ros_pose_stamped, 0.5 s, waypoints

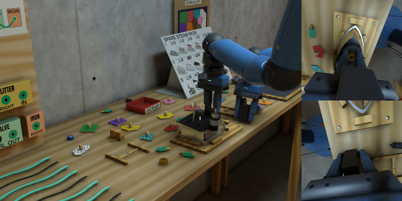R 469 -72 23, -4 23 -97, 98 18 0, 46. L 479 98 92, 0 0 -100, -99 -15 0, 24. Base. Camera -305 1007 536, 73 -60 -33, -64 -77 -2
right_pose: {position: {x: 0.4689, y: -0.0724, z: 0.0234}, orientation: {x: -0.634, y: -0.764, z: -0.078, w: 0.090}}
right_gripper: {position: 0.0459}
left_pose: {position: {x: 0.4791, y: 0.0982, z: 0.0922}, orientation: {x: 0.760, y: -0.650, z: -0.001, w: 0.002}}
left_gripper: {position: 0.0238}
base: {forward: 0.0000, left: 0.0000, turn_left: 0.000}

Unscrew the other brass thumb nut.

right_pose: {position: {x: 0.4691, y: -0.0721, z: 0.0236}, orientation: {x: -0.634, y: -0.764, z: -0.077, w: 0.090}}
left_pose: {position: {x: 0.4793, y: 0.0982, z: 0.0928}, orientation: {x: 0.988, y: -0.153, z: -0.003, w: 0.001}}
left_gripper: {position: 0.0159}
base: {forward: 0.0000, left: -0.0001, turn_left: 0.000}
